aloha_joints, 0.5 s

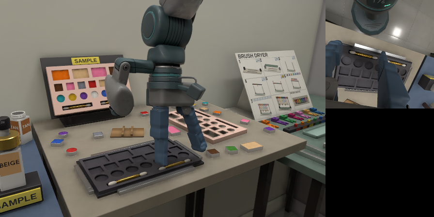R joints 18 14 128 11 50 -3, 378 -75 42, -13 20 -97, 40 91 13, 83. Torso joints 121. Base. Camera 132 315 291, 51 -80 -31, -84 -55 2
[0.317, 0.240, 2.228, 0.198, 0.876, -0.059, 0.93, 0.121, 0.000, 0.000, 0.000]

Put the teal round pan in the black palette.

[0.365, 0.232, 2.205, 0.203, 0.891, -0.067, 0.48, 0.121, 0.000, 0.000, 0.000]
